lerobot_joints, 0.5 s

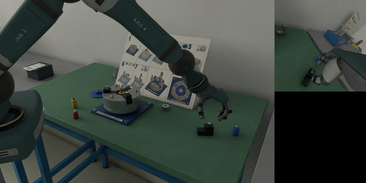R joints 6 38 96 8 15, 698 -49 81, 4 15 -99, 95 -32 -1, 41, tips 15 19 124, 23 75 125, 6 75 126. Torso joints 626. Base. Camera 303 -649 505, 21 88 -43, 97 -25 -3
{"j1.pos": 6.5, "j2.pos": 38.0, "j3.pos": 96.1, "j4.pos": 8.3, "j5.pos": 15.2, "grip.pos": 43, "thumb_x.pos": 14.8, "thumb_y.pos": 19.0, "thumb_z.pos": 123.9, "index_x.pos": 23.4, "index_y.pos": 74.7, "index_z.pos": 125.3, "middle_x.pos": 6.5, "middle_y.pos": 75.1, "middle_z.pos": 125.5, "t1.pos": 626.4, "forward.pos": 0.0, "left.pos": 0.0, "turn_left.pos": 0.0}

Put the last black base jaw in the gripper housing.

{"j1.pos": 6.2, "j2.pos": 39.2, "j3.pos": 96.1, "j4.pos": 7.1, "j5.pos": 14.6, "grip.pos": 43, "thumb_x.pos": 14.9, "thumb_y.pos": 18.9, "thumb_z.pos": 123.9, "index_x.pos": 23.4, "index_y.pos": 74.7, "index_z.pos": 125.2, "middle_x.pos": 6.5, "middle_y.pos": 75.1, "middle_z.pos": 125.5, "t1.pos": 626.4, "forward.pos": 0.0, "left.pos": 0.0, "turn_left.pos": 0.0}
